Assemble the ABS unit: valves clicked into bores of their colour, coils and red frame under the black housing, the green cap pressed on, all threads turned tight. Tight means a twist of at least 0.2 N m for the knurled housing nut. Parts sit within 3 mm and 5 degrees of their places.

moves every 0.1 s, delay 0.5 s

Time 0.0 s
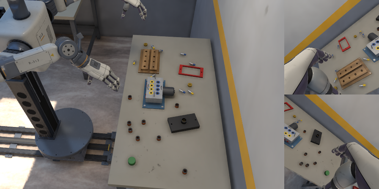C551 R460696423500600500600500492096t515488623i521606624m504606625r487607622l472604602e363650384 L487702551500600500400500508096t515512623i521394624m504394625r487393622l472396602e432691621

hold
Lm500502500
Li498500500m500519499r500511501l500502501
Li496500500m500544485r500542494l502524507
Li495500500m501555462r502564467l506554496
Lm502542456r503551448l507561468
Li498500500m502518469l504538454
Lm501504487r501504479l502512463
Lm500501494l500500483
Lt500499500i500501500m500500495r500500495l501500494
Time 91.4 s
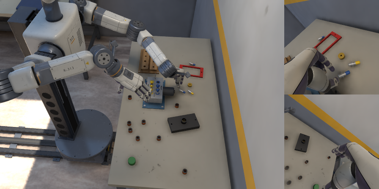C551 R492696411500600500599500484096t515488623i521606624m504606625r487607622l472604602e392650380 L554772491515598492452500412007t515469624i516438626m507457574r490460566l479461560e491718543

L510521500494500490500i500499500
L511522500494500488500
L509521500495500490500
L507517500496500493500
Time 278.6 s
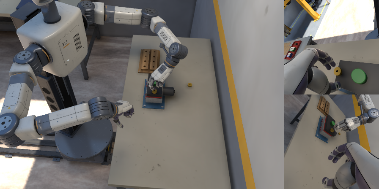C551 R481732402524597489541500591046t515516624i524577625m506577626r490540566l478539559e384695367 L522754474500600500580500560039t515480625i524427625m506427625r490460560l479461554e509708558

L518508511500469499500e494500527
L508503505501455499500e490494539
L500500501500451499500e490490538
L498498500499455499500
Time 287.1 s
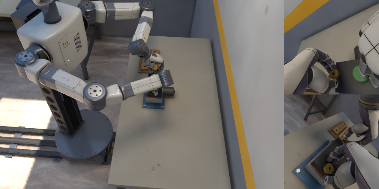C551 R517762471500600500482500598032t515523624i523570625m506570625r490540566l479539560e451709416 L519759504500600500406500465019t515472624i524437625m506439625r490457556l478458551e506708577

R500500500500516500500t501511497i499496499l501500497 L501501499500517500500
R500500501500532500500t501511497m500497499r500500497e483495470 L501501499500533500500
R500500501500546500500t502512497i499496499m500496499r500500497l501501498e478483462 L500501499500547500500
R499499501501548500500l501500498e480474466 L500501499499549500500
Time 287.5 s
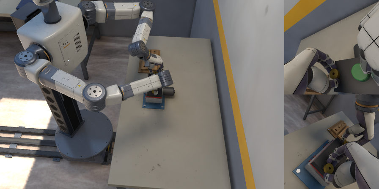C551 R517762470500600500483500599022t515527625i524565625m506564625r490540566l479539560e451709415 L519762504500600500406500465019t515472624i524437625m506439625r490457556l478458551e506708577

R499500502501542499500t503513497i499494499m500495499r500500497l500500498 L500501500499544500500
R500500502501538499500t504514496r500500497l500500498 L500501500499539500500
R500500502501537500500l500500498 L499501500499537500500
R499500502501536500500r500501497l500501498e499478499 L499501500499536500500e488490518
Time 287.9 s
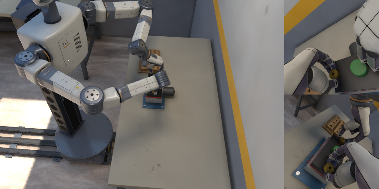C551 R517762470500600499505501600019t514530624i523565625m506563624r490540563l479539557e448708409 L519762504500600500401500487019t515472624i523437625m506439625r490457556l478458551e504707583

R499500503500535500500t504513496l500501498e499497499 L499501500500535500500
R500500503500536500500e502516501 L499501500500536501500
R500500503500537499500t505512497i500496499r500501499l500501499e502532503 L499501501500537501500
R501499503500539499500l500501499e507534511 L499501501499539501500
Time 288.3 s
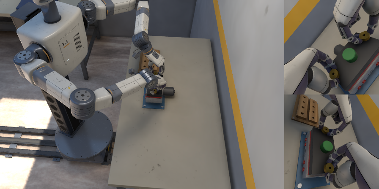C551 R517762470500600499561501579018t513530624i523564625m506561624r490540560l479540554e442698399 L520762504500600501412499547019t515472624i523437625m506439625r490457556l478458551e496703598

R501499503500541499500m500496499r500501499 L499501501499540500500
R501499503500542500500r499501499 L499501501500541500500
R501499503500541500500 L500501501500541500500
R502500503499544500500t505512497i499497499m500497498 L500501501500545501500
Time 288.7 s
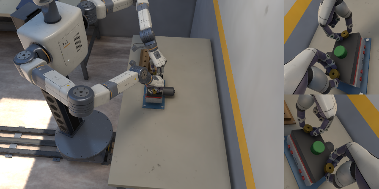C551 R517762470499600500591501541018t513530624i523564625m506562625r490541557l478541552e442695399 L520762503500600501445499583019t515472624i523437625m506439625r490457556l478458551e493700604

R502500503499551500500t506511498r500501500e523501543 L500501502500551501500
R502499503499548500500 L500501502499547500500
R502499503499528500500t506513497 L500501502499528500500
Rt506514496i500496499m500496499
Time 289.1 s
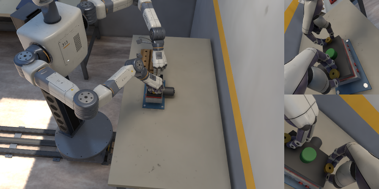C551 R517762470500600501599500487018t513529624i524563625m506562625r490542556l478542551e445705404 L520762503500600501496499600019t515472624i524437625m506439625r490457556l478458551e494699603

R502499502
Rt506512497i500496499 Lt502488496
Rt505509498i499497499m500497499 Lt502490497i500504499m500505498
R503499502500494500500t502504499i500499499m500499499e499495496 L500501502501493500500t501496499i500502499m500502499
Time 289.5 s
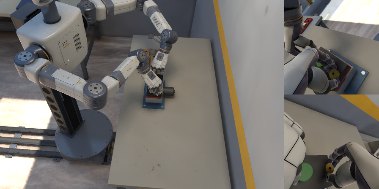C551 R516762470500600501573501431019t513529624i523563625m506562624r490543556l478542551e452706418 L519762503500600500556500583019t515472624i524437625m506439625r490457556l478458551e500702593

R503499502500484500500t500499500i500501500m500501500 L500501502501484500500t500501500i500499500m500499500
R502499502500469500500t500497500i500503500m500503500 L501501502500468500500t500503500i500497500m500497500
R501500501500456500500t501497500i500504500m500503500e483493465 L501501502500455499500t501504500i499496500m500497500
R500500500500452499500i500502500m500502500 L501500501500451499500t500503500
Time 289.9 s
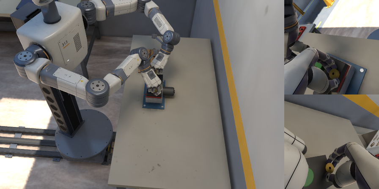C551 R516762470500600500566500425018t513530624i524564625m506562625r490543556l478542551e453707420 L519762503500600500563500578019t515472624i524437625m506439625r490457556l478458551e501703591

R500500499500455499500 L500499500500455499500t500501500
R500500499500458500500m500501500r500499502l500499501e483496474 L500499499499458500500
R500500499500460500500m500501500r500498503l500498504 L500499499499460500500t500499500i500501500
R500500500500460500500m500501500r500498503e489487484 L500499500499460499500
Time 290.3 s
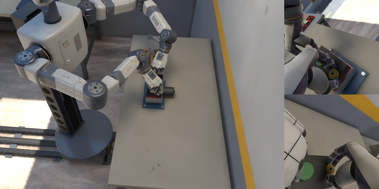C551 R517762471499600500585501447024t513527624i523566625m506565625r490543556l478542551e452705415 L519763503500600501538500592024t515474624i524434625m506435626r490457556l478458551e498703595

R500500500500461500500t501500500i500501500m500501500r500497503 L500499500500460499500i501500500m500498500r500501502l500501501
R501499499500461500500r500498503l501500502 L500499499500460499500r500502506l501502505
R501500498501461500500r500498503 L500499499499461500500r500502504l500502504
R501500499501462500500r500500502l501500502 L500500499499462500500r500503504l501502504
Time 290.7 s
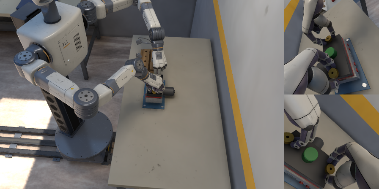C551 R517762471500600500600500506026t514525624i523567625m506566625r490542557l478541551e445703403 L519763504499600501478499598027t515476624i523432625m506434626r490457556l478458551e493700604

R501500500500461500500r500500502 L501500499500460500500r500502504l501502503
R501500501500458500500l500500502e507535516 L500501499501458500500
R501501500500456500500r500500502 L500501500501456500500l500500502
R500502499500451501500l500500502 L500501500501451500500r500500502
